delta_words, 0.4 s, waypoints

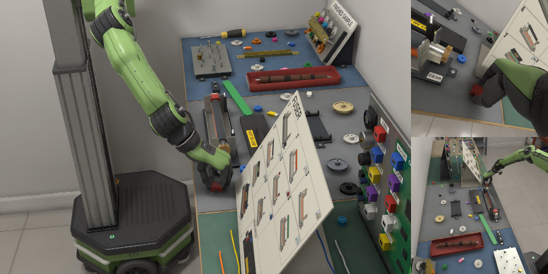R -19 828 1087, 0 100 -1, 99 -1 -17, 12, tips 15 28 124, 16 65 125, 7 44 68, -10 40 60. Base. Camera 843, -3 53 85, 100 6 0

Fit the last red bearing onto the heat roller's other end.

R right 1 up 24 near 1 tipaway 0 close 12t501515496i502486496m500500495r500502496 B500500500
